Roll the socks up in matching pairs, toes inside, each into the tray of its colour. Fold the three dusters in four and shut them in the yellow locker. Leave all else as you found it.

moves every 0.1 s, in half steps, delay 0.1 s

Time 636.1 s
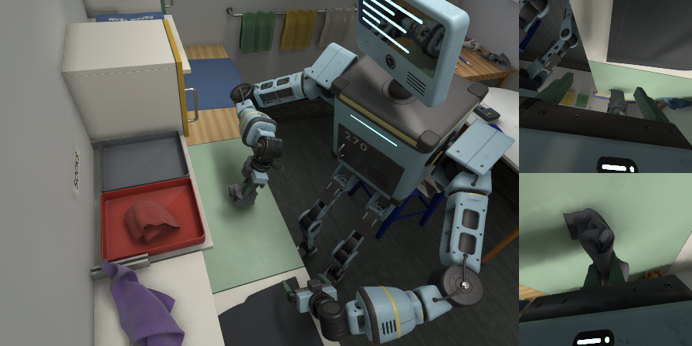C549 R508725420466592482526490404014e504683504 L558736345483567572403500477110e639677322

R493468490475522501500
R491470490473522502500
R487472491473522502500
R485474492473522502500
R485476490473522502500
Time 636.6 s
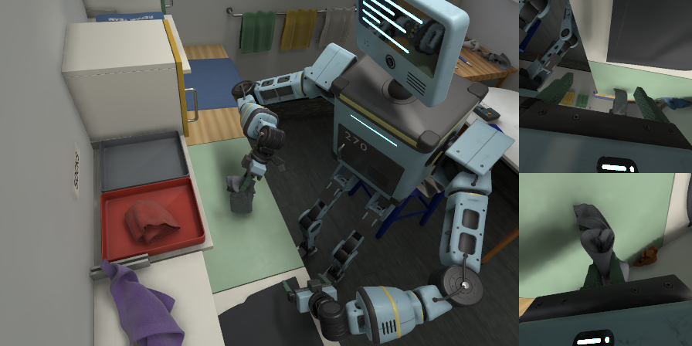C549 R505717418460586467506467406013e505683509 L558736345483567572403500477110e639677322

R485476490473522502500
R485474490473522502500e503498512
R483474491475522499500
R483472491473522500500
R485472492473522502500
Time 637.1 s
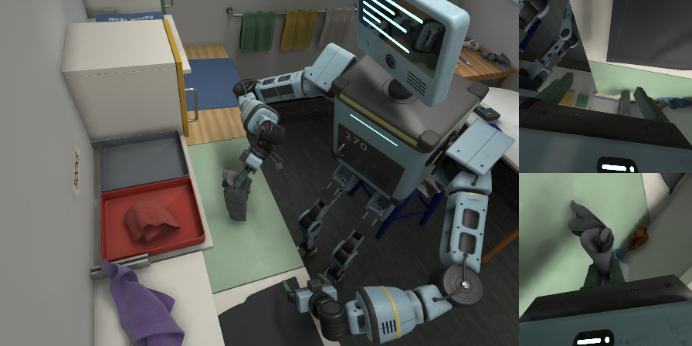C549 R501711416452577457489447416013e506683512 L558736345483567572403500477110e639677322

R485468492473522502500
R485466490473522502500
R485462490475520505500
R485458492478520509500
R486452494478522511500e497506482
